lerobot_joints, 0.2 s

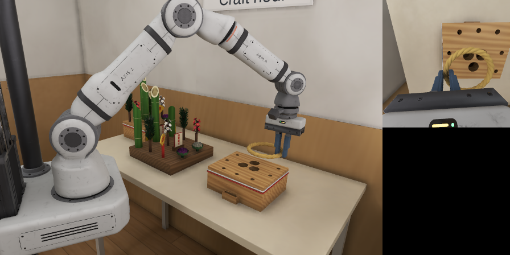R joints 10 39 85 0 57 -40, 657 -109 156, -1 0 -100, -50 87 0, 13. Torso joints 433. Base. Camera 69 -748 507, 37 87 -31, 92 -39 1
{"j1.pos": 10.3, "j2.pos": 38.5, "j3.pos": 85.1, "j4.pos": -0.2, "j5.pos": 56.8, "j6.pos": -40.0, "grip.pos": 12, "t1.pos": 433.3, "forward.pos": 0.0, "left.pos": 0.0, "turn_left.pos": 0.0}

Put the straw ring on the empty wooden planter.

{"j1.pos": 7.5, "j2.pos": 37.4, "j3.pos": 90.3, "j4.pos": 0.0, "j5.pos": 52.8, "j6.pos": -50.3, "grip.pos": 0, "t1.pos": 433.3, "forward.pos": 0.1, "left.pos": 0.0, "turn_left.pos": 0.0}
